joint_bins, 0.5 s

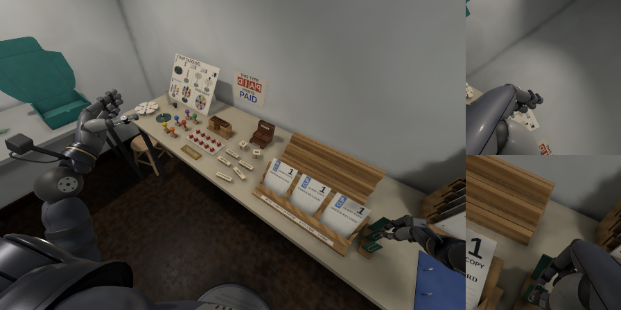R joints 22 85 -56 113 32 -33 89, 454 -398 95, 9 30 -95, 92 -40 -3, 0, tips 15 36 125, 16 56 126, 6 44 74, -10 41 66, -22 40 59. L joints -10 13 47 139 58 -41 68, 430 404 438, 83 -53 16, -51 -85 -13, 96, tips 15 12 123, 21 -106 124, 4 -106 125, -13 -107 122, -28 -104 102. Torso joints 772. Camera 126 22 682, 65 19 -74, 28 -96 0

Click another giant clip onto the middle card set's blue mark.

139 147 138 146 162 117 111 0 128 131 127 128 126 128 128 128 125 128 128 125 128 128 125 128 128 128 128 128 128 128 255 128 128 128 128 128 128 128 128 128 128 128 128 128 128 128 128
